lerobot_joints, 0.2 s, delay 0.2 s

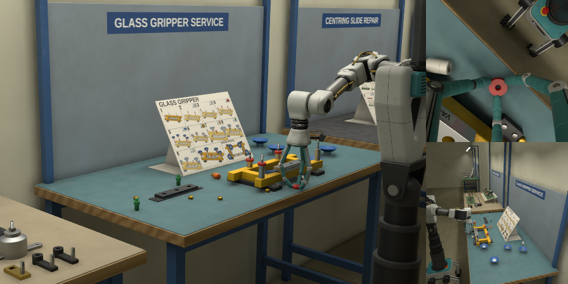R joints 94 39 -112 132 77 -74 -9, 417 -77 12, 0 0 -100, -25 97 0, 25, tips 0 -17 199, 17 10 199, -17 10 199. Torso joints 380. Base. Camera -729 1733 618, 63 -75 -21, -76 -65 2
{"j1.pos": 94.1, "j2.pos": 38.6, "j3.pos": -112.2, "j4.pos": 132.2, "j5.pos": 77.4, "j6.pos": -73.9, "j7.pos": -9.4, "grip.pos": 14, "thumb_x.pos": 0.0, "thumb_y.pos": -17.0, "thumb_z.pos": 198.9, "index_x.pos": 17.5, "index_y.pos": 10.1, "index_z.pos": 199.1, "middle_x.pos": -16.8, "middle_y.pos": 9.9, "middle_z.pos": 199.1, "t1.pos": 379.5, "forward.pos": 0.0, "left.pos": 0.0, "turn_left.pos": 0.0}

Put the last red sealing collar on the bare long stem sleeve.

{"j1.pos": 99.2, "j2.pos": 42.5, "j3.pos": -108.4, "j4.pos": 134.3, "j5.pos": 84.8, "j6.pos": -77.0, "j7.pos": -13.1, "grip.pos": 6, "thumb_x.pos": 0.0, "thumb_y.pos": -11.1, "thumb_z.pos": 197.0, "index_x.pos": 9.8, "index_y.pos": 5.5, "index_z.pos": 196.5, "middle_x.pos": -9.2, "middle_y.pos": 4.9, "middle_z.pos": 196.8, "t1.pos": 379.6, "forward.pos": 0.0, "left.pos": -0.1, "turn_left.pos": 0.0}
